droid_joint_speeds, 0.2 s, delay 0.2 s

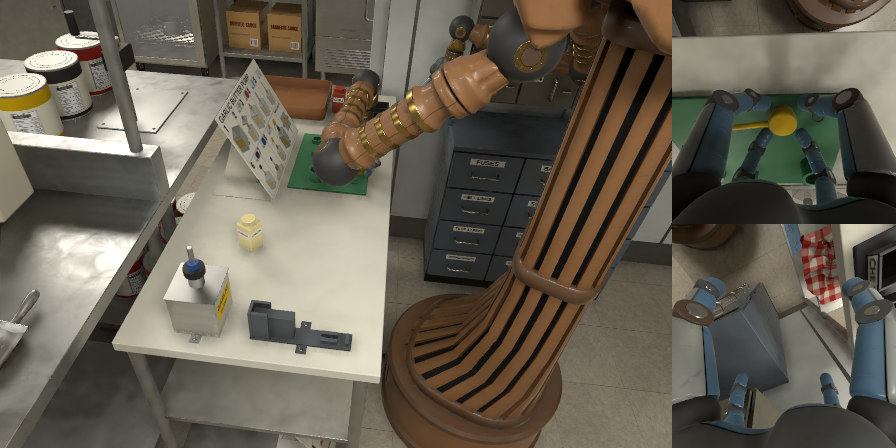R joints -73 -48 77 122 47 -97 58, 459 -489 98, 10 1 -100, 73 -68 7, 195, tips 0 -110 179, 109 0 179, 0 109 179, -109 0 179. L joints 24 46 -92 99 46 -94 53, 540 -54 35, 0 0 -100, -93 36 0, 60, tips 0 40 179, 39 0 179, 0 -39 179, -39 0 179. Torso joints 448. Base. Camera -80 1126 926, 39 -65 -65, -84 -54 4

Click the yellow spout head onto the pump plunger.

[0.00, 0.00, 0.00, 0.00, 0.00, 0.00, 0.00, 0.00, 0.000, 0.000, 0.000, 0.000, 0.000, 0.000, 0.000, 0.000, 0.000, 0.000, 0.000, 0.000, 0.00, 0.00, 0.00, 0.00, 0.00, 0.00, 0.00, 0.78, 0.000, -0.018, 0.000, -0.018, 0.000, 0.000, 0.000, 0.018, 0.000, 0.018, 0.000, 0.000, 0.000, 0.000, 0.000, 0.00]
